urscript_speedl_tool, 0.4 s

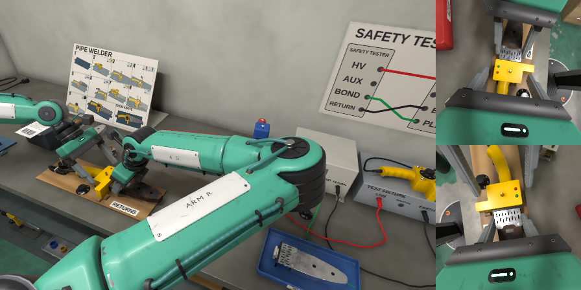R -256 560 512, -44 88 18, 36 -1 93, 56. L -323 535 539, 55 81 -22, -37 0 -93, 86. Camera 599, 3 62 79, 100 -6 0

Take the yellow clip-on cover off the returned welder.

speedl(in_tool([0.000, 0.000, 0.000, 0.00, 0.00, 0.00]), a=5) # right
rq_move(148) # right
speedl(in_tool([-0.015, -0.001, 0.025, 0.00, 0.00, 0.00]), a=5) # left
rq_move(55) # left
